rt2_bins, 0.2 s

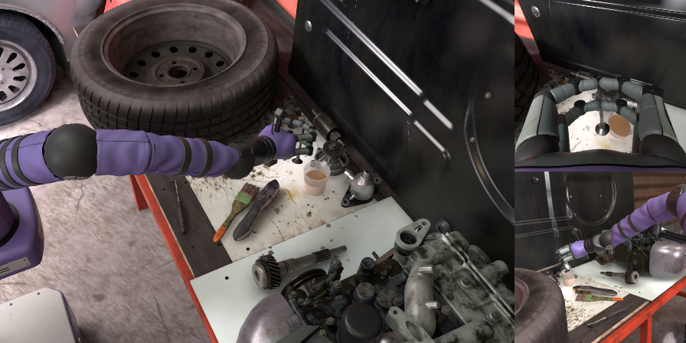R 820 -148 891, 88 35 -32, 39 -92 7, 0, tips 18 -9 130, 18 7 130, -18 8 131, -18 -8 131. Camera 292 -941 1779, 30 60 -74, 89 -45 0

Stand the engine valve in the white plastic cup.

0 134 114 128 142 105 125 255 128 128 128 128 128 128 128 128 128 128 128 128
